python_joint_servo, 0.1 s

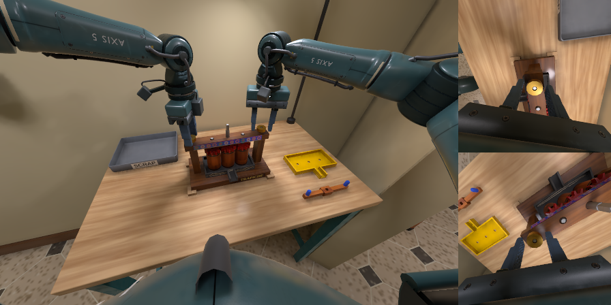R joints 104 28 -93 79 -78 96 -119, 526 -137 174, 0 0 -100, 16 99 0, 42. L joints 127 17 -125 87 -51 74 133, 485 83 173, 0 0 -100, 99 -17 0, 42. Torso joints 263. Base. Head -4 42. Camera 113 -5 438, 74 -5 -67, -7 -100 0
right.servo_j([1.823, 0.490, -1.629, 1.378, -1.360, 1.675, -2.085])
right.gripper.move(0.042)
left.servo_j([2.224, 0.303, -2.180, 1.516, -0.898, 1.293, 2.318])
left.gripper.move(0.042)
torso.move(0.263)
base.move(0.000, 0.000, 0.000)
head.move(-0.066, 0.729)

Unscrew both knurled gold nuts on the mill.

right.servo_j([1.852, 0.489, -1.673, 1.379, -1.329, 1.648, -1.594])
left.servo_j([2.170, 0.337, -2.096, 1.515, -0.973, 1.348, 1.867])
